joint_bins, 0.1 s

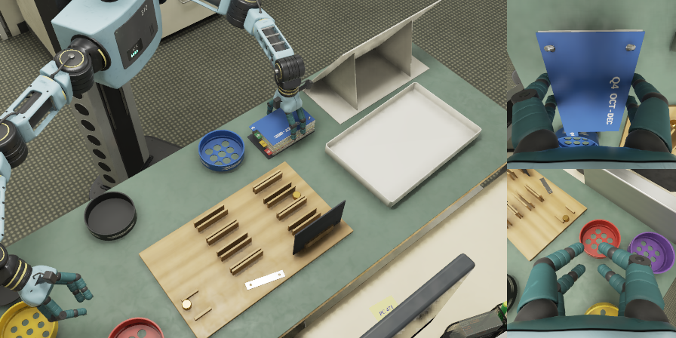R joints 79 97 -78 46 132 -73 20, 387 -733 178, 69 16 -71, 23 -97 0, 19, tips 19 -18 131, 19 17 131, -19 17 131, -19 -17 131. L joints 75 8 -71 57 -112 95 15, 572 43 54, 0 -1 -100, 86 -50 1, 106, tips 19 60 132, 19 -62 131, -19 -61 132, -19 61 131. Torso joints 631. Base. Camera 914 -971 1297, -24 53 -81, 91 41 0

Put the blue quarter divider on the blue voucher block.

128 128 128 128 128 128 128 42 128 128 128 128 128 128 128 128 128 128 128 128 129 128 128 129 129 129 128 255 128 131 127 128 125 127 128 125 127 128 131 127 128 128 128 128
